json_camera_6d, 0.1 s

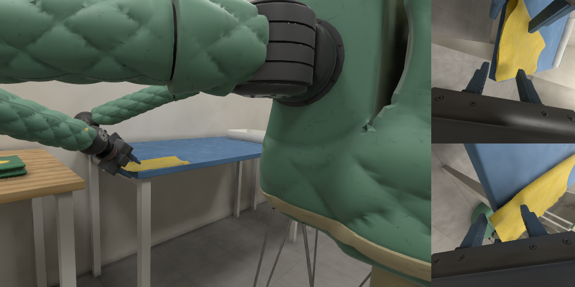R -360 84 962, 59 76 27, 61 -64 48, 60. L -305 92 890, 30 49 82, 47 -82 31, 49. Base. Camera 1040, 4 -99 -14
{"right": {"position": [-0.360, 0.084, 0.962], "rotation": [-0.537, 0.114, 0.836, 0.607, -0.637, 0.476], "gripper": 0.060}, "left": {"position": [-0.305, 0.092, 0.890], "rotation": [-0.827, -0.293, 0.480, 0.473, -0.823, 0.313], "gripper": 0.049}, "base": [0.000, 0.000, 0.000]}

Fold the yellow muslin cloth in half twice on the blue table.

{"right": {"position": [-0.356, 0.083, 0.968], "rotation": [-0.536, 0.115, 0.836, 0.606, -0.637, 0.476], "gripper": 0.056}, "left": {"position": [-0.300, 0.091, 0.895], "rotation": [-0.825, -0.300, 0.478, 0.478, -0.822, 0.310], "gripper": 0.046}, "base": [0.000, 0.000, 0.000]}
